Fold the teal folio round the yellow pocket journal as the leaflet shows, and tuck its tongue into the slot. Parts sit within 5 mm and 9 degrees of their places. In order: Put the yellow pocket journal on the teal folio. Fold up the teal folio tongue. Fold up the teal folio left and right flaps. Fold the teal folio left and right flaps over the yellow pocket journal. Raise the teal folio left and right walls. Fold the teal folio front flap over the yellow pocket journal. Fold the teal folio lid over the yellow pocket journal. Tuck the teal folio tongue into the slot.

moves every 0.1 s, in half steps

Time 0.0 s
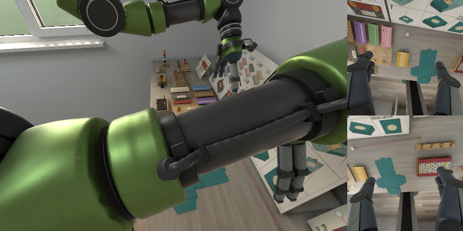C539 R544571302502600502511502401126t500425646i512574647m488574647e461524262 L544571380504600501514500401126t500575645i512426647m488426647e455514375

R497498498 L497498498t500499500i500501500m500501500
R478504518505484496500 L491502504508508486500t500495500i500505500m500505500
R448514546509460489500 L479506509519522467500t500494500i500506500m500506500
R417524577514438483500 L465512517531540451500i500501500m500501500
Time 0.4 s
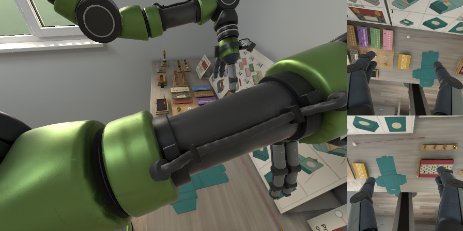C539 R541572306504600505521504402126t500425646i512574647m488574647e460526262 L543572381512599505509504400121t500570646i512431647m488431647e452518374

R397528595518426480500 L455514523539552444500t500489503i500508502m500508502
R389530602519422479500 L446516529544562447500t500497500i500504500m500504500
R388532604521420480500 L443520534548566452500t500490500i500511500m500511500
R389536605521418480500 L441522538551570460500t500493498i500509499m500509499
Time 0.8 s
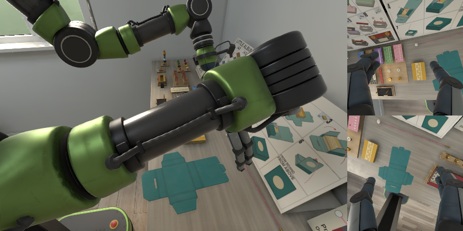C539 R525577322511598518559508420126t500425646i512574647m488574647e450532265 L536574386543588517482527406105t500562646i512439647m488439647e435532370

R392538604521418480500 L443524539551574467500t500491499i500509499m500509499
R393542602521416480500 L442526541552576474500i500501500m500501500
R395544599519416479500 L441526542550580480500t500488501i500509501m500509501
R404552590519416479500 L441528542548582488500t500497500i500504500m500504500
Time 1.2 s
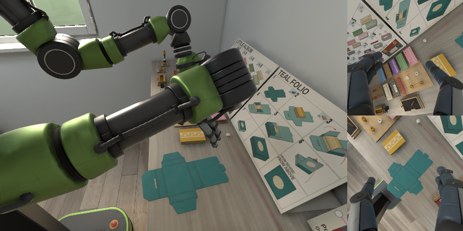C539 R509584338511594532588506454126t500425646i512574647m488574647e443535269 L528578392563576518454555430087t500551646i512447647m488447647e421539368

R415562580521416480500 L444530542545584494500t500498499i500503499m500503499
R437556558517430482500 L450534538542586499500t500498499i500500499m500500499
R460538534513454489500 L459536532538586506500t500484499i500510500m500510500
L468532523530572508500t500501500i500501500m500501500
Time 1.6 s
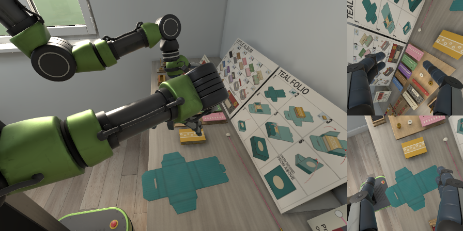C539 R500592347506590543599500487126t500425646i512574647m488574647e442534273 L521583398569573504432566470074t500543645i512452647m488452647e415542368

R492504502503492499500
L489508503510524503500
hold
hold
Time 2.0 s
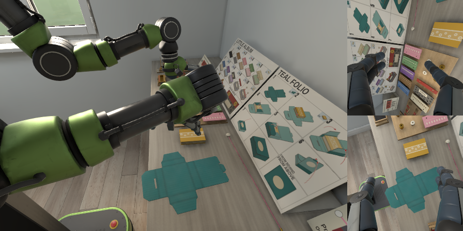C539 R499592348505590544599500489126t500425646i512574647m488574647e442534273 L519585399567574498427566484084t500551645i512450647m488450647e416541369

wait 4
L498496496
R498498496
L498496496
hold
hold
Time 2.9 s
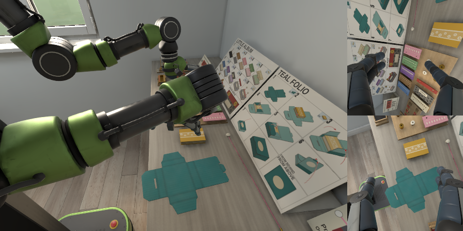C539 R499592347505590544599500489126t500425646i512574647m488574647e442534273 L519585399567574498427566485084t500551645i512450647m488450647e416541369

B501500501
B508500507
B519501517
B531502528
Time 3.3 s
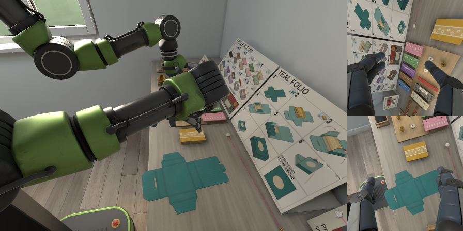C539 R501591352504590544600500492126t500425646i512574647m488574647e446534275 L520584404568574501427567482084t500551645i512450647m488450647e417541370

B540503536
B545503540
B546503541
B542503537
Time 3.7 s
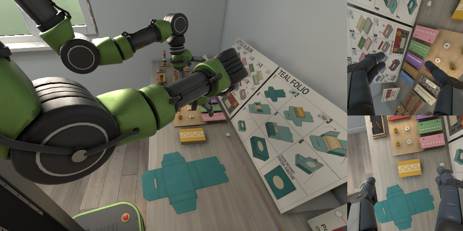C539 R514592371498590544600501503126t500425646i512574647m488574647e465534287 L527585425566574508429566474084t500551645i512450647m488450647e427541379

B533502530
B521501520
hold
hold
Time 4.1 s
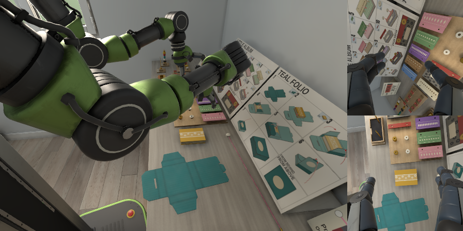C539 R518592379496590544600500508126t500425646i512574647m488574647e474534295 L527585434566574511431566471084t500551645i512450647m488450647e430542383

hold
hold
hold
hold
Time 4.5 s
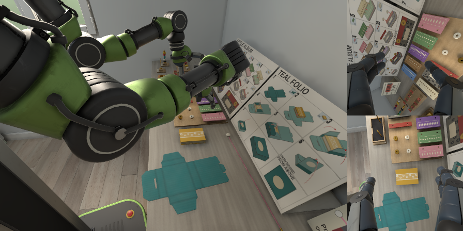C539 R517592378496590544600500508126t500425646i512574647m488574647e474534295 L527585433566574511431566471084t500551645i512450647m488450647e431541384

R503500500
hold
hold
hold
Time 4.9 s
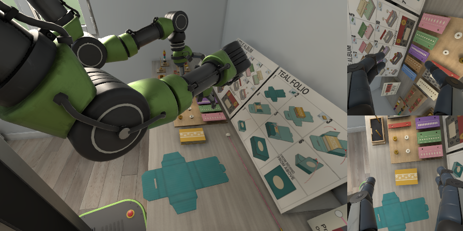C539 R517592378496590544600500508126t500425646i512574647m488574647e475534295 L527585433566574511431566471084t500551645i512450647m488450647e431541384

hold
hold
hold
R500504497 L498504499
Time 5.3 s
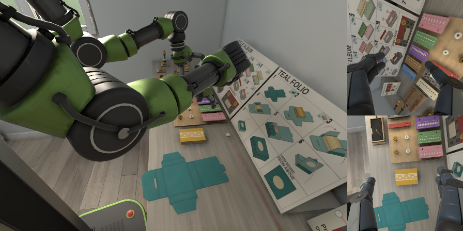C539 R517592378496590544600500508126t500425646i512574647m488574647e475534295 L527585433566574511431566471084t500551645i512450647m488450647e431541384

R497518497e502516501 L497518497e502518501
R495538496e502534501 L497536497e502536501
R497556497e503550503 L498556496e502552501
R498566499e503556503 L500566497e502558501
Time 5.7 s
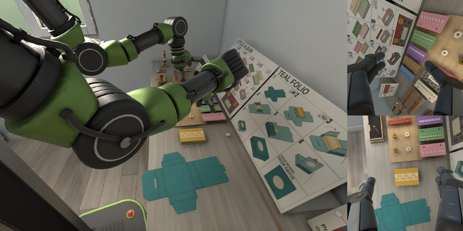C539 R517596378496590544600500508126t500425646i512574647m488574647e474538295 L527589433566574511431566471084t500551645i512450647m488450647e430545384

R501566498e505556504 L500566497e502558501
R500558497e503556503 L498558499e503558503
R500542497e502556501 L497540497e503554503
hold
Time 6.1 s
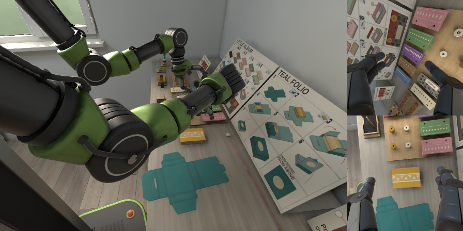C539 R517606378496590544600500508126t500425646i512574647m488574647e475547295 L527599433566574511431566471084t500551645i512450647m488450647e430554384

R497508497
L500500497
hold
hold
hold
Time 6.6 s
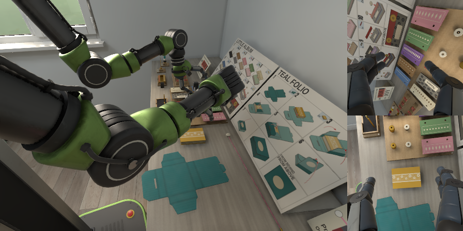C539 R517607378496590544600500508126t500425646i512574647m488574647e474550295 L527600433566574511431566471084t500551645i512450647m488450647e431557384

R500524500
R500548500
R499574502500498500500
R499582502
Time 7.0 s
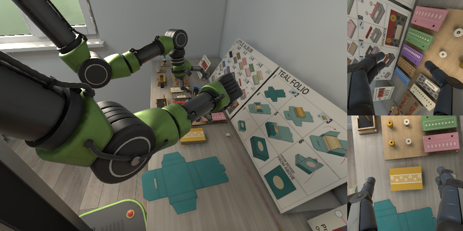C539 R517613379496590544600500508126t500425646i512574647m488574647e475549296 L527600433566574511431566471084t500551645i512450647m488450647e431557384

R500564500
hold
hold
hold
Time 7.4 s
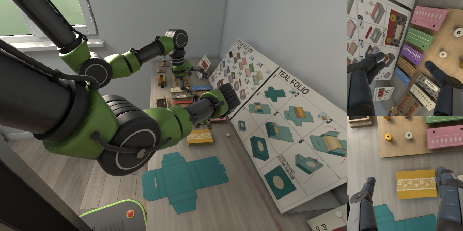C539 R517621379496590544600500509126t500425646i512574647m488574647e477547297 L527600433566574511431566471084t500551645i512450647m488450647e431557384

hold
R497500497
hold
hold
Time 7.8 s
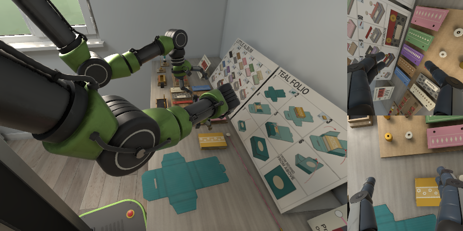C539 R517621379496590544600500508126t500425646i512574647m488574647e477547297 L527600433566574511431566471084t500551645i512450647m488450647e431557384

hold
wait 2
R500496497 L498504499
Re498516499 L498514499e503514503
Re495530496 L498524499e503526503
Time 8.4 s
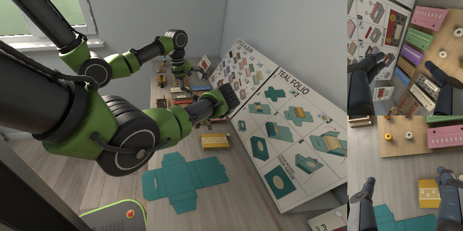C539 R517621379496590544600500508126t500425646i512574647m488574647e477547297 L527601433566574511431566471084t500551645i512450647m488450647e431557384

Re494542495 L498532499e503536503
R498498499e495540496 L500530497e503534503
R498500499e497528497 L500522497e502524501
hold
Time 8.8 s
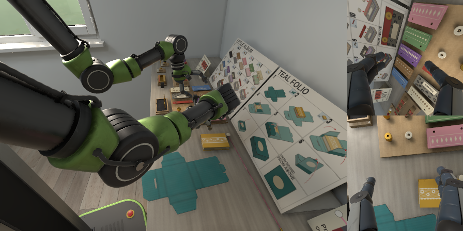C539 R517621379496590544600500508126t500425646i512574647m488574647e476554296 L527605433566574511431566471084t500551645i512450647m488450647e431562384

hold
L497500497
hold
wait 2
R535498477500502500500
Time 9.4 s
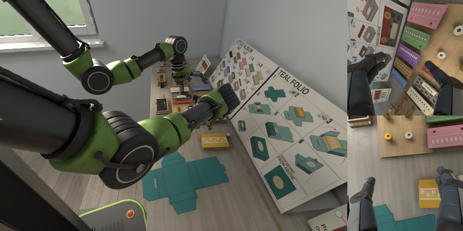C539 R517621379496590544600500508126t500425646i512574647m488574647e476554296 L527606433566574511431566471084t500551645i512450647m488450647e431563384

R572496459500504500500
R606496441498508499500
R614496437
R587496451500506497500
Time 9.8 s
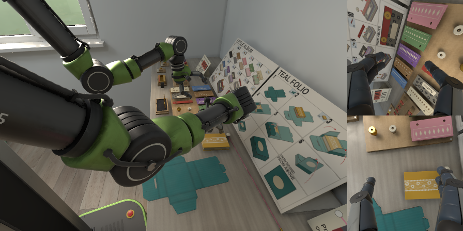C539 R530621372497590544600500506126t500425646i512574647m488574647e483551296 L527606433566574511431566471084t500551645i512450647m488450647e431563384

hold
R517498486
hold
R500498497500500500500
